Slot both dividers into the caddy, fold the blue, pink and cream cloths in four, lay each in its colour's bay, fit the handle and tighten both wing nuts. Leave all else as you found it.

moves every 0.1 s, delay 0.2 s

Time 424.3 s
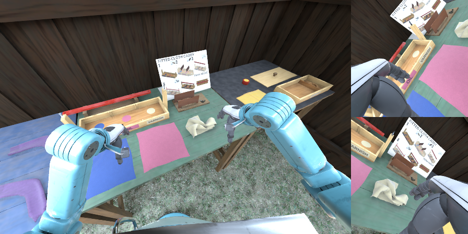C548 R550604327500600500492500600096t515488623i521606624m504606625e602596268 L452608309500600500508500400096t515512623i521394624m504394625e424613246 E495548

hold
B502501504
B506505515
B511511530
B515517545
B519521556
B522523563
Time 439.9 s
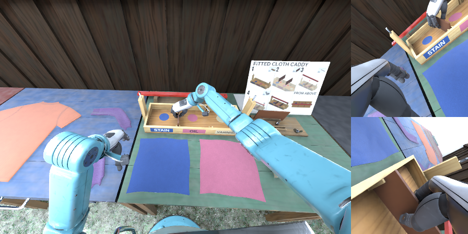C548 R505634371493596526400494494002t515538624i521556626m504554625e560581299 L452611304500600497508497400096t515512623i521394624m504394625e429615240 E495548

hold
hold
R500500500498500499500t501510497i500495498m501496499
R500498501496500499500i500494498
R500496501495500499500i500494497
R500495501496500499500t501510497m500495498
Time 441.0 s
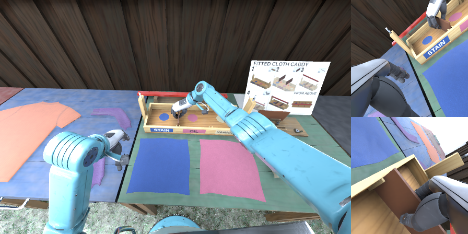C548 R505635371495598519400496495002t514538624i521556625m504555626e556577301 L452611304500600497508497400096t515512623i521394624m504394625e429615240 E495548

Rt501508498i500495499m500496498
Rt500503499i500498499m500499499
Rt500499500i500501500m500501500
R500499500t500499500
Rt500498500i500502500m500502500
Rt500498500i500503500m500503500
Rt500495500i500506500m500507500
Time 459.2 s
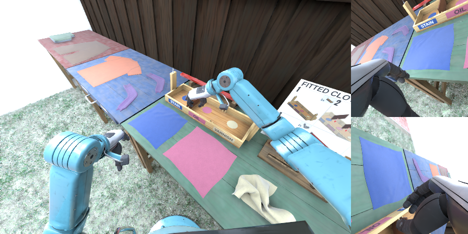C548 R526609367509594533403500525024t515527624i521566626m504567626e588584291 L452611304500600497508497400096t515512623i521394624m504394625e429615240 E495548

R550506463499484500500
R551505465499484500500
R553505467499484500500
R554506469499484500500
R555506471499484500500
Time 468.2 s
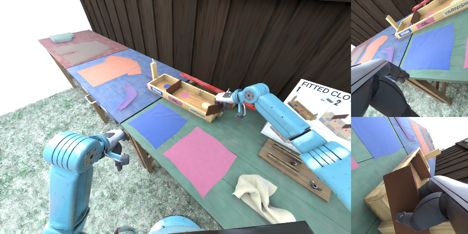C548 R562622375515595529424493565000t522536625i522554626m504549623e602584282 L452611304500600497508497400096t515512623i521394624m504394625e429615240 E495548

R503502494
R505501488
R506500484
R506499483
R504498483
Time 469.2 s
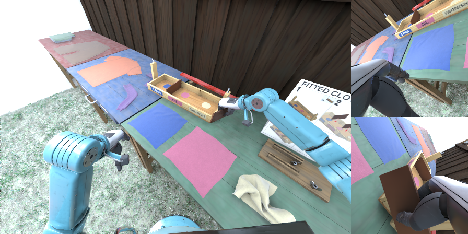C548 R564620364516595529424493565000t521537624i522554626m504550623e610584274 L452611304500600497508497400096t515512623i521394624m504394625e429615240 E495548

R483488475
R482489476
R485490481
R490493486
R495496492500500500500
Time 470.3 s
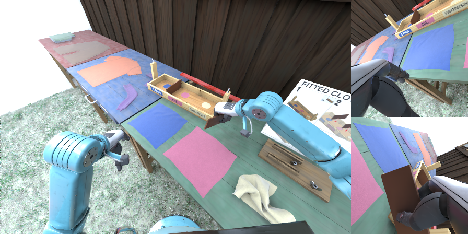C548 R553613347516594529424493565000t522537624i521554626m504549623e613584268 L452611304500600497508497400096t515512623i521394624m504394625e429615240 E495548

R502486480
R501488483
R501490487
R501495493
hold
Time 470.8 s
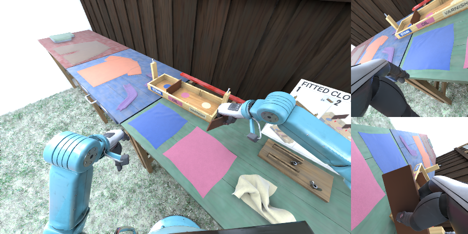C548 R554607339516594529424493565000t522537624i520554626m504549623e618581265 L452611304500600497508497400096t515512623i521394624m504394625e429615240 E495548

R500500500
hold
B501501500
B503504497
B507510493
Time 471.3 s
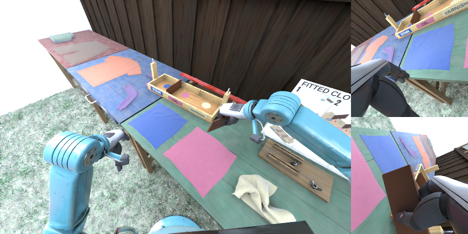C548 R554605337516594529424493565000t522538624i520554626m504549623e619580265 L452611304500600497508497400096t515512623i521394624m504394625e429615240 E495548

B512518489
B518525484
B523531479
B527536476
B531541473
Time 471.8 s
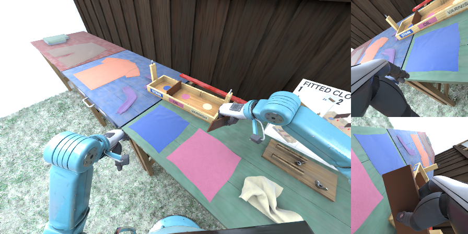C548 R554605337515594529424493565000t522538624i520554626m504549623e620580265 L452611304500600497508497400096t515512623i521394624m504394625e430615239 E495548

B534546470
B537550467
B539552465
B540553464
B541553464
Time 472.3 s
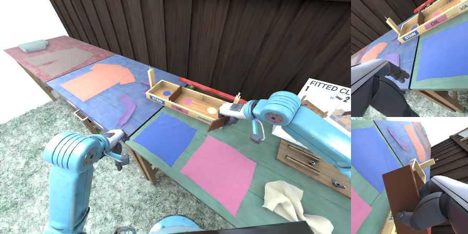C548 R554605337516594529424493565000t522538624i520554626m504549623e621580264 L452611304500600497508497400096t515512623i521394624m504394625e432615238 E495548

B541553465
B540552466
B538550467
B535547468
B532543471
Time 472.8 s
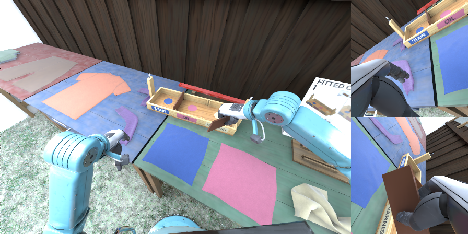C548 R554605337516594529424493565000t522538624i520554626m504549623e619580264 L452611304500600497508497400096t515512623i521394624m504394625e429615240 E495548

B528538474
B524533478
B520527482
B515520487
B510513491
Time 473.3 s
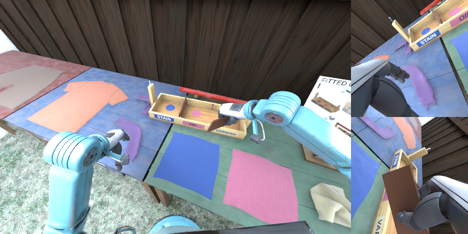C548 R554605337516595529424493565000t522538624i520554626m504549623e620580264 L453611304500600497508497400096t515512623i521394624m504394625e431615239 E495548

B504506496
hold
hold
hold
hold
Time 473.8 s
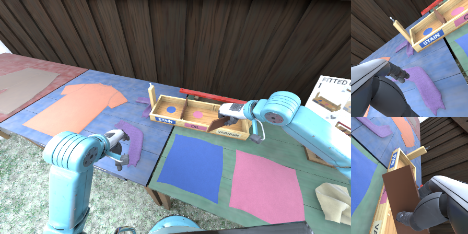C548 R554605337516594529424493565000t522538624i520554626m504549623e619580265 L452611304500600497508497400096t515512623i521394624m504394625e429615240 E495548

hold
hold
R502501510500496500500
R504504522500491499500
R506506536500485498500
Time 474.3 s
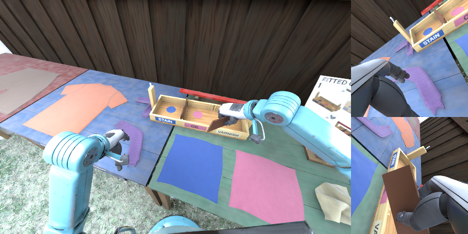C548 R554605337515595529424493564000t522538624i520554626m504549623e619580265 L452611304500600497508497400096t515512623i521394624m504394625e429615240 E495548

R508508548500480497500
R509510555501475497500
R507511554501472496500
R501512543502469496500
R495514529502468496500
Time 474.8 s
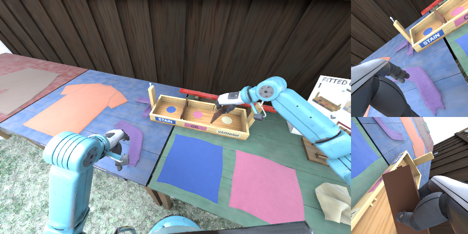C548 R557610360509594533406497534000t522538624i520554626m504549623e612579276 L452611304500600497508497400096t515512623i521394624m504394625e429615240 E495548

R493517517503473496500
R494520510502480497500
R497520505501488498500
R499518502
R500511501
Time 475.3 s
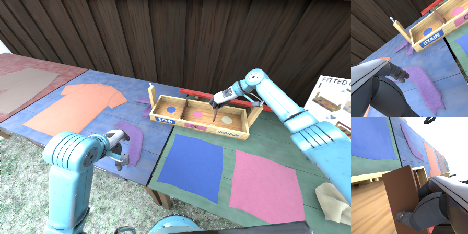C548 R554618372497593537401502488000t522538624i520554626m504549623e596576292 L452611304500600497508497400096t515512623i521394624m504394625e429615240 E495548

hold
hold
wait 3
R501500499
hold
hold
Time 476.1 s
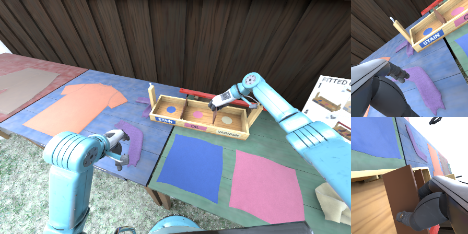C548 R554622373497593537401503486000t522538624i520554626m504549623e594577293 L452611304500600497508497400096t515512623i521394624m504394625e429615240 E495548

hold
R500503501
R499506501
R499508500
R500508500501500499500
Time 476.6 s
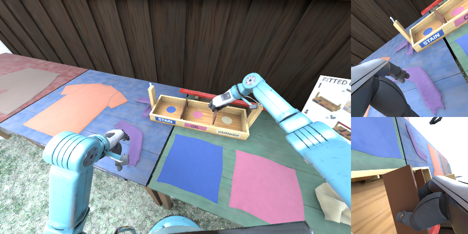C548 R555623373497593537401503486000t522538624i520554626m504549623e594577293 L452611304500600497508497400096t515512623i521394624m504394625e429615240 E495548

R500507500
R500506500
R500504500
hold
hold
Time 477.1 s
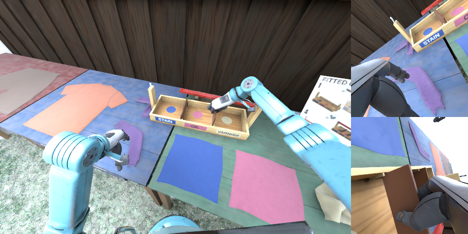C548 R555627373498592538401504486000t522538624i520554626m504549623e593578293 L452611304500600497508497400096t515512623i521394624m504394625e429615240 E495548

R500503500499500500500
R500507500
R500509500498499501500
R500508500
R500504500499500500500
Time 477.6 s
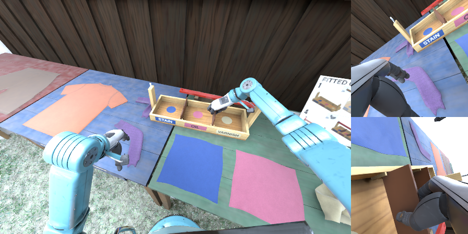C548 R554629373498593537401503486000t522538624i520554626m504549623e592579293 L452611304500600497508497400096t515512623i521394624m504394625e429615240 E495548

hold
hold
hold
R499505500
R499510500
R500512500
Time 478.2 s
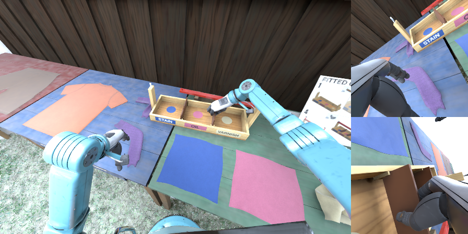C548 R554631373497593535401503486000t522538624i520554626m504549623e590579294 L452611304500600497508497400096t515512623i521394624m504394625e429615240 E495548

R500511499501500499500
R500507499
hold
hold
R505501497t502515494i500488495
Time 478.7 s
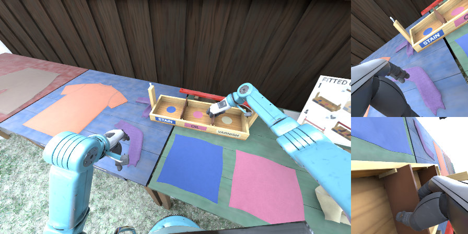C548 R554635373498593536401503486000t522538624i520554626m504549623e589580293 L452611304500600497508497400096t515512623i521394624m504394625e429615240 E495548

R511500494t503518493i500487494m500497498
R517500491499501500500i500486494
R523500489i499484494
R526501488500502500500t501514494i498483493
R526501487
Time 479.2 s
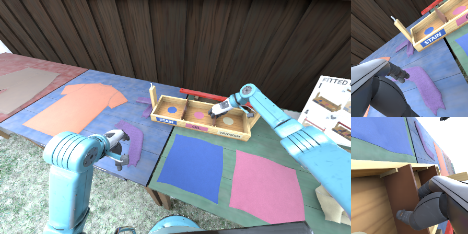C548 R557635371498593536401503486000t524540623i521556626m504550624e592581291 L452611304500600497508497400096t515512623i521394624m504394625e429615240 E495548

R526501487
R526500488499501500500t500513496i501484494m501495498
R526500488499502499500
R526500488500502499500
R526501487500502500500t499512495m500494497
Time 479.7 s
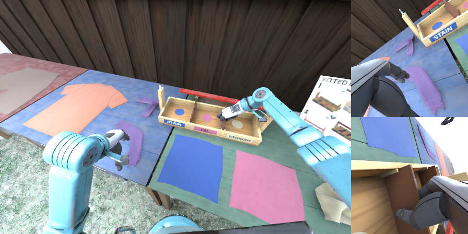C548 R569635365498593536401503488000t525542623i518555626m504550624e601582284 L452611304500600497508497400096t515512623i521394624m504394625e429615240 E495548

R527501487
R527501487
R526501487500502499500
R526501487
R527500487499502500500
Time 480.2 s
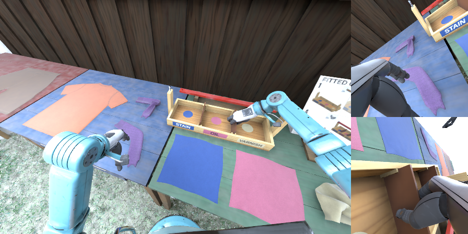C548 R581635359499593536401503490000t525542623i518555626m503550624e609581277 L452611304500600497508497400096t515512623i521394624m504394625e429615240 E495548

R527501488
R526501488
R523501489500502499500
R520501490
R513500494
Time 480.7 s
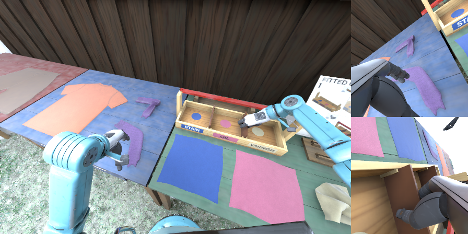C548 R593635353500593536400503492000t525542623i518555626m503550624e615580271 L452611304500600497508497400096t515512623i521394624m504394625e429615240 E495548

hold
hold
hold
Rt499509497i501488495m501496497 L501502509501501500500t500498501i500502501m500503500e492498505
R503499499t500503499i501496499m500499499 L501505520502503500500t500496501i500505501m500505500e486495510
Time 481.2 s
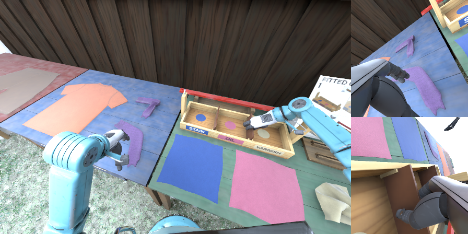C548 R598635350500593536400503493000t525541623i518555626m503550624e617579269 L452611304500600497508497400096t515512623i521394624m504394625e429615240 E495548

R502492499t500499500i500501500m500501500e505493499 L501508533502505500500t500496501m500505500e488494514
R502481500t500499500i499501500m500501500 L502510544503506499500t500494501i500506500m500505500e495494517
R501469500t500498500i499501500m500502500 L502512551504507499500t500494500i500505500m500505500e498493520
R499463499500502500500t500501500i500499500m500499500 L502514555505507499500t500495500i500505500m500505500
R492463494498509501500t500497500i500502499m500503500 L502514557506507499500t500496500i500505500m500505500
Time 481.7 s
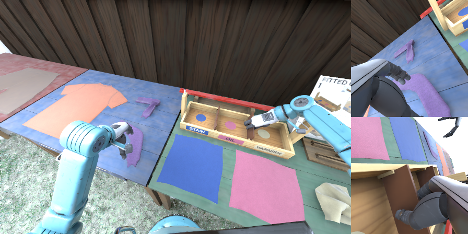C548 R598632350501593536400504493000t526540624i519557627m503551624e619577268 L453614317500600500502500400092t515507624i521401625m504399625e425613246 E495548

R483468487495517503500t496491500i500509499m500511500 L503514557506508499500t500495500i500505500m500505500
R474475481493525504500t493484501i501515500m500517501 L503513557505508499500t500495500i500505500m500505500e492483530
R469481478492530504500t492481501i502516500m500520501 L502513557505508499500t500495500i500505500m500505500e493480532
R467486476491533505500t494485500i502512499m501515501 L501514558506507499500t500495500i500505500m500505500e500480531
R466490475491533506500t496492500 L503514557506508499500t500495500i500505500m500505500e501476533
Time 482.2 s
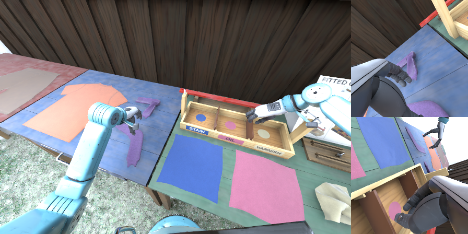C548 R592614345507595530401502517017t522531624i518565626m503561624e626569261 L454621348502600507488507401075t516499624i521409625m504407625e424606261 E495548

R466497475492533507500i501503500m501504500 L503513553506508500500t500496500i500505500m500505500e502473534
R467504476493533507500i501501500 L501511548505506500500t500496500i500505500m500505500e503471532
R468512475494533508500 L502508537504504499500t500496500i500505500m500505500e506475525
R468519475495533509500 L501505525503503499500t500496500i500505500m500505500
R468526475496533509500 L501503512t500496500i500505500m500505500
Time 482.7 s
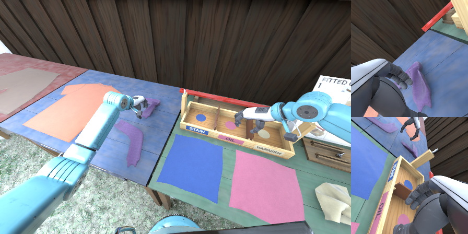C548 R575611331510599510428500569045t516517625i521577625m504577625e631562254 L455628376504599514475515404061t516492624i521417625m504415625e425593278 E495548

R469531476496533509500 Lt500496500i500505500m500505500
R471532477497532509500 Lt500496500i500505500m500505500
R473530479498529508500 L500500500t500496500i500505500m500505500
R479524483499522506500 Lt500496500i500505500m500505500
R486516489499515504500 Lt500496500i500505500m500505500
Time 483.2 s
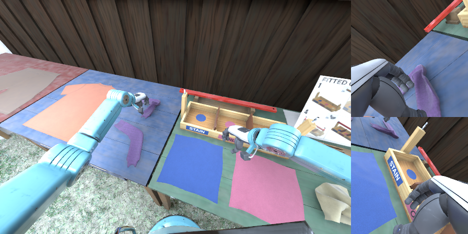C548 R557625318496600500480499598045t516517625i521577625m504577625e624581250 L456630383505599516473517405048t516486624i521424625m504423625e427588283 E495548

R494508495499508502500 Lt500496500i500505500m500505500
R498503498 Lt500495500i500505500m500505500
R500501500 Lt500495500i500505500m500505500
Lt500495500i500505500m500505500
Lt499495500i500505500m500505500
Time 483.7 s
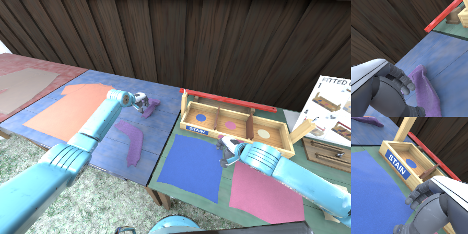C548 R551633312489599500504500600045t516517625i521577625m504577625e615593246 L456630383505598517473517405034t516480624i521432625m504430625e427588283 E495548

Lt499495500i500505500m500505500
Lt500495500i500505500m500505500
Lt500495500i500505500m500505500
Lt500495500i500505500m500505500
Lt500495500i500506500m500505500
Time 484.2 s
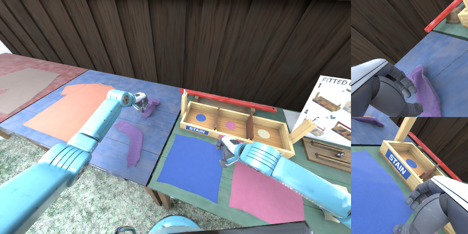C548 R551633313489599500504500600045t516517625i521577625m504577625e615593246 L456630383505599517473517405019t515473625i521440625m504438625e427588283 E495548

Lt500495500i500506500m500505500
Lt500494500i500505500m500505500
Lt500494500m500505500
L500505500t500494500
L500513500t500494500
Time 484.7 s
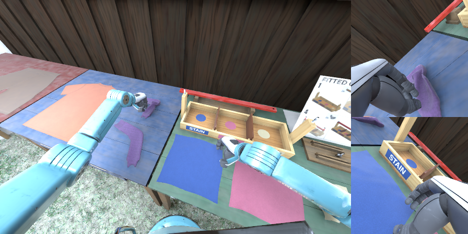C548 R551633313489599500504500600045t516517625i521577625m504577625e615593246 L456630383505599517473517405004t515466625i521448626m504446626e427588283 E495548

L501518499t500497499i500502499
L501520499t501491497i500506498m500503499
L501517500t501485494i499511495m500505497
L500513500t501493498i499505498m500502499
L500510500t501498499i499503499
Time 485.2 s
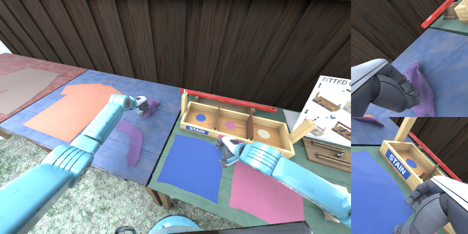C548 R551633313489599500504500600045t516517625i521577625m504577625e615593246 L456637383505599516473517405000t515459624i521449626m504450625e428589283 E495548

L500510500t501497499i500504499m500501500
L500506500t502487495i499512495m500504498
Lt503478490i498518492m500507496
L504503498500498500500t503476489i498519491m501508496
L511502496500496500500
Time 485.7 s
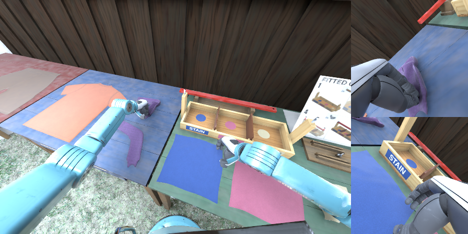C548 R551633313489599500504500600045t516517625i521577625m504577625e615593247 L456641383505598517473518405000t515458624i521450625m504451625e430589283 E495548

L517502493500494500500
L520502492500492500500
L520502492499491500500
L521503493499491500500
L520502493500491500500
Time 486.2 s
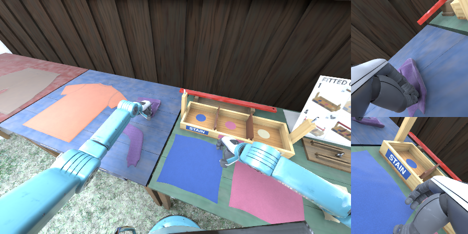C548 R551633313489599500504500600045t516517625i521577625m504577625e615593246 L462642381504598518481518404000t514456623i521450625m506452624e433593281 E495548

L521502493500491500500
L521502494500491500500e516503498
L521502495500491500500e513499501
L521502495499491501500e512496503
L522502495499491500500e514495505
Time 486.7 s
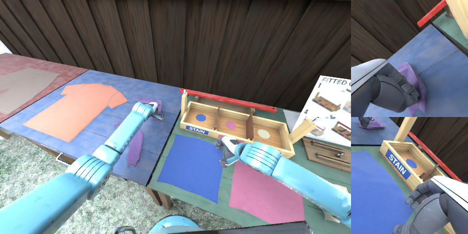C548 R551633313489599500504500600045t516517625i521577625m504577625e615593246 L472642378501598518496518402000t514456623i521450625m506452624e442595278 E495548

L520502496500491500500e513494505
L517502497500492500500e511493505
L511502498500495500500e508494504
Le504497502
hold
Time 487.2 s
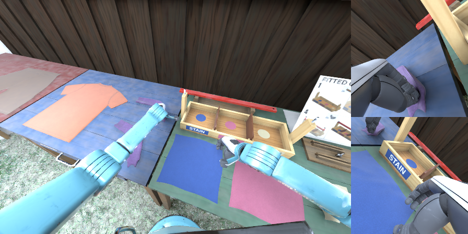C548 R551632313489599500504500600045t516517625i521577625m504577625e615593246 L482642376498598518510518402000t514456623i521450625m506452624e448593281 E495548

hold
L501494499e495499503
L501484498t504479490i498518491m499506496e489496505
L502475493499500500500t503490495i500507497m499499499e483495505
L505473485498501499500t501511501i500488501m500482501e482499502
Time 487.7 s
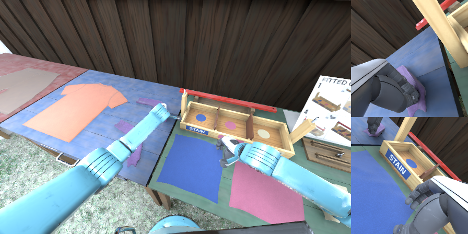C548 R551633313489599500504500600045t516517625i521577625m504577625e615593246 L484641375498598518513518402000t514456623i521450625m506452624e448592281 E495548

L511480470497503498500t501525502i500479500m499472501e483509493
L517487457496504498500t500527502i501476500e486516486
L519490449496504498500t500519501i500482500m499486501
L520490448495504497500m500495500
L520490448495505497500
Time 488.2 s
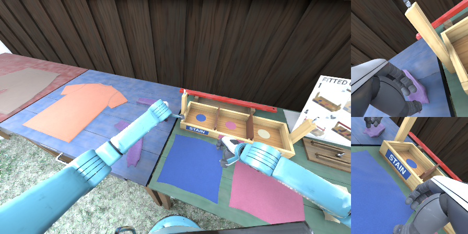C548 R551633312489599500504500600045t516517625i521577625m504577625e616593246 L489630363500599515510514402030t515475625i522433626m504428625e439594280 E495548

L520490448495505497500
L520490447495505498500e501511486
L520490448495504498500e504509488
L519490452495504498500
L517491457495504497500
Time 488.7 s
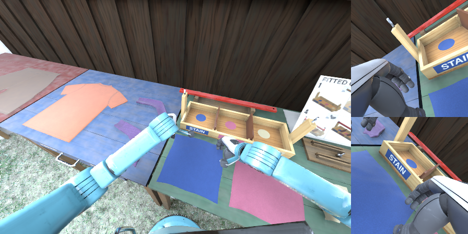C548 R551632313489599500504500600045t516517625i521577625m504577625e616593246 L499624335506600507502507400045t515484625i522424626m504423625e438602270 E495548

L513493467496503498500
L509496478
L504498489499501500500
hold
hold
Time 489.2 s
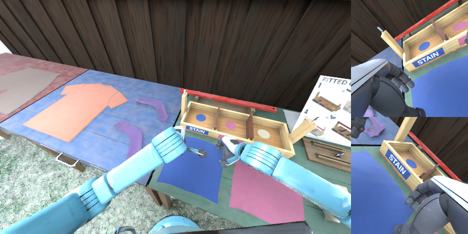C548 R551632313489599500504500600045t516517625i521577625m504577625e615593246 L507620316510599501496501400045t515484625i522424626m504423625e441606265 E495548

hold
B500504496
B502515482
B505530465
B508543450
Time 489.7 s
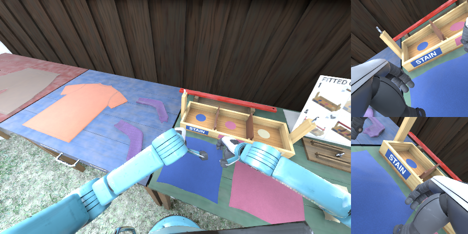C548 R551633312489599500504500600045t516517625i521577625m504577625e615593246 L507620314510600500496500400045t515484625i522424626m504423625e441606265 E495548

B510550442
B510551440
B509547446
L501500500 B506537457
B504522473
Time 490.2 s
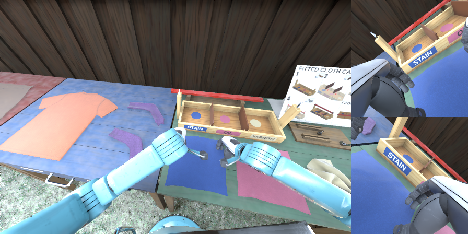C548 R551632313489599500504500600045t516517625i521577625m504577625e616593246 L507620314510599500496500400045t515484625i522424626m504423625e441606265 E495548

hold
hold
hold
hold
hold
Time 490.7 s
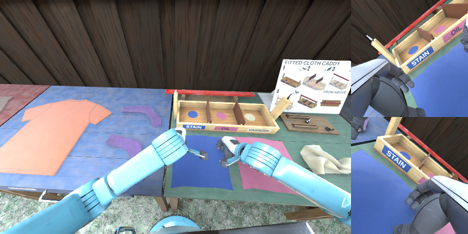C548 R551633312489599500504500600045t516517625i521577625m504577625e615593246 L507620314510599500496500400045t515484625i522424626m504423625e441606265 E495548

hold
R500503500 L500507500
R499505499 L500515500
R499504499 L500524500
L500529499
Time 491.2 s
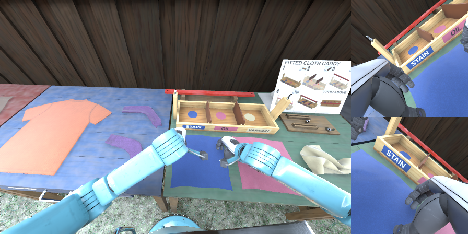C548 R551633313489599500504500600045t516517625i521577625m504577625e615593246 L507621314510599500496500400045t515484625i522424626m504423625e441606264 E495548

L500526499
L500518500500500499500
L500509500
hold
hold
